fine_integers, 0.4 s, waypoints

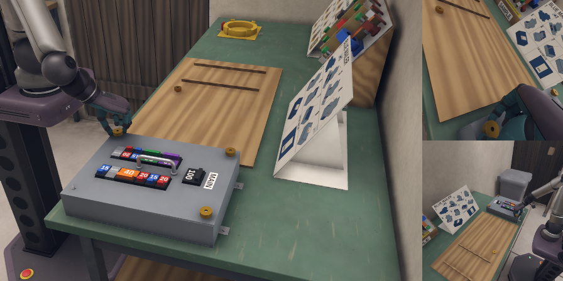R 364 -116 88, 0 0 -100, 77 64 0, 11, tips 19 28 124, 15 64 125, 7 45 70, -10 42 62, -21 41 56. Base. Camera 844 -919 672, -21 80 -56, 96 26 1
36410,-11577,8798,-13336,-28416,29,1090,1940,2837,12387,1536,6374,12474,664,4480,6989,-1011,4219,6178,-2135,4054,5555,0,0,0

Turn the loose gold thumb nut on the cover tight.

36447,-11686,8834,-13364,-28412,47,1297,208,2886,12398,2915,6434,12546,660,4474,6992,-1017,4217,6196,-2136,4058,5507,-4,-9,-2
